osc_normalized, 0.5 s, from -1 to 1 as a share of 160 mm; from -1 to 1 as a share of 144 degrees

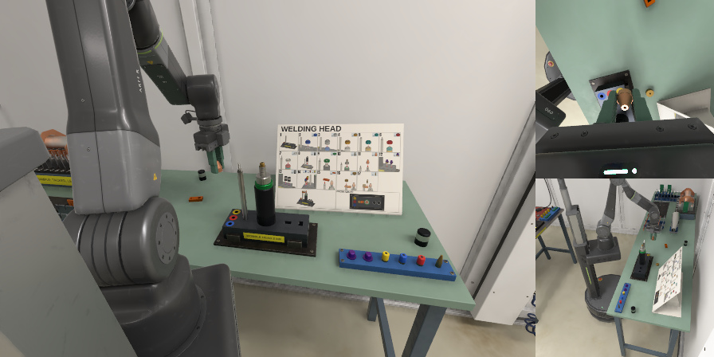R 450 -132 198, 1 0 -100, 82 -57 0, 24. Base. Camera -247 -154 504, 87 -16 -46, -22 -97 -6

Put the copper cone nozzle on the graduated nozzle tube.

[-0.369, -0.405, 0.468, 0.000, 0.001, 0.230, 0.77, 0.000, 0.000, 0.000]
